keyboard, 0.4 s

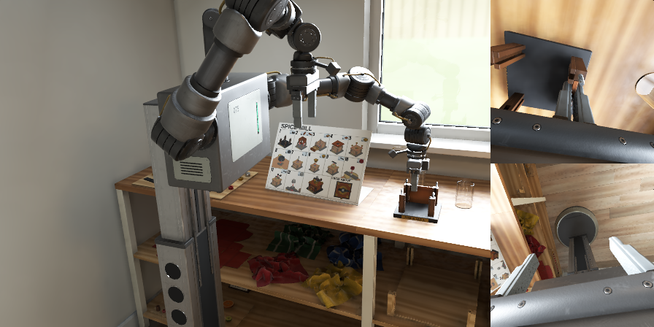R 142 287 1179, 0 100 0, -42 0 -91, 110. L 596 679 1578, 0 100 0, 47 0 88, 5. Base. Camera 755, -2 33 95, 100 6 0

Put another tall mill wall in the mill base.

L> z19
